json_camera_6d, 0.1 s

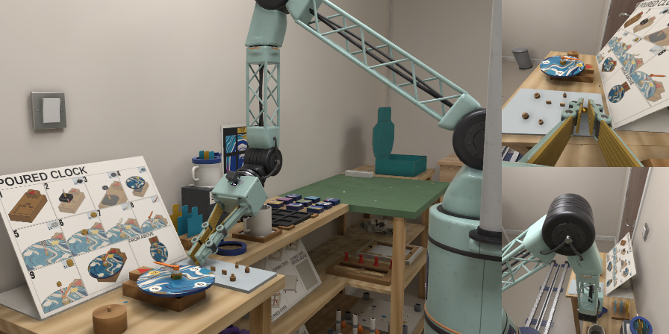R -128 213 1172, -48 68 -55, -79 -7 61, 12. Camera 1212, -1 -99 -14
{"arm": {"position": [-0.128, 0.213, 1.172], "rotation": [-0.376, -0.726, -0.576, -0.791, -0.073, 0.608], "gripper": 0.012}}

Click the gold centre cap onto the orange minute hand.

{"arm": {"position": [-0.128, 0.193, 1.166], "rotation": [-0.377, -0.724, -0.578, -0.791, -0.073, 0.607], "gripper": 0.000}}
